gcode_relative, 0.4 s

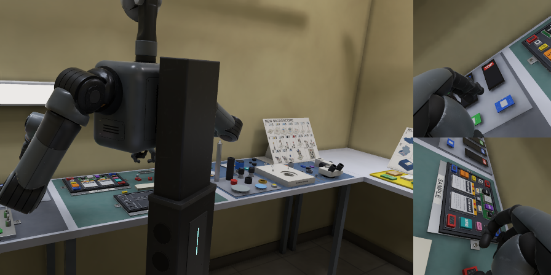R 376 -426 99, -1 0 -100, 84 54 -1, 18, tips 17 22 108, 26 69 109, 6 44 75, -13 40 67. L 488 55 151, 0 0 -100, -93 37 0, 96, tips 17 13 122, 29 -106 123, 6 -107 125, -18 -107 121. Base. Camera -625 851 588, 46 -86 -21, -87 -48 8

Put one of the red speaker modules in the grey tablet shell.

T1 G91 G1 X28.4 Y-9.7 Z-22.1 A0.1 B0.1 C15.1 S16.3
T1 M100 (thumb) 0.0 2.3 0.3
T1 M100 (index) -0.1 1.2 0.6
